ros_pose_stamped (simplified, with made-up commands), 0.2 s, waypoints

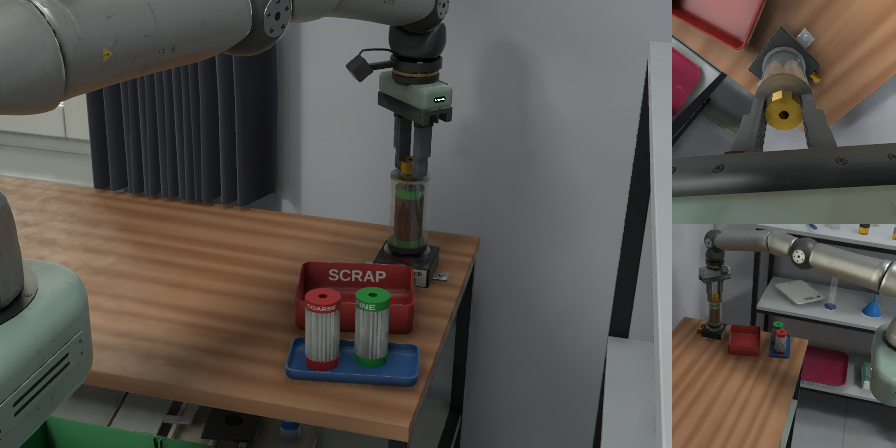R 742 -237 869, 0 0 -100, 68 73 0, 32. Base. Camera -535 -497 1336, 88 25 -40, 28 -96 2
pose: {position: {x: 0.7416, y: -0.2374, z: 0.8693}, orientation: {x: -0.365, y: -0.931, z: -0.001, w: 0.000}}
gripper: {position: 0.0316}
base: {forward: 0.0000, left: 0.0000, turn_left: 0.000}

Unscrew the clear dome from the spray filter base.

pose: {position: {x: 0.7415, y: -0.2374, z: 0.8733}, orientation: {x: -0.365, y: -0.931, z: -0.001, w: 0.000}}
gripper: {position: 0.0001}
base: {forward: -0.0001, left: 0.0000, turn_left: 0.000}
